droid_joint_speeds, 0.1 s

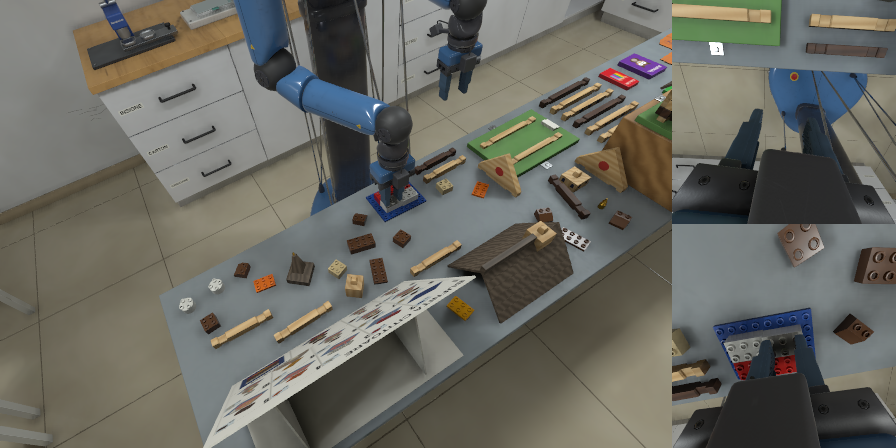R joints -31 -8 98 0 -90 26, 339 -63 45, 0 0 -100, 8 -100 0, 27. L joints -2 -46 139 0 -94 2, 165 213 151, 0 0 -100, 0 -100 0, 50. Torso joints 747. Base. Camera 864 -355 750, -58 15 -80, 39 92 -11

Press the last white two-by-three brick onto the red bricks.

[0.01, 0.03, -0.16, 0.00, 0.12, -0.01, 0.72, 0.01, 0.02, -0.01, 0.00, -0.02, -0.01, 0.47, -0.001, 0.000, 0.000, 0.00]
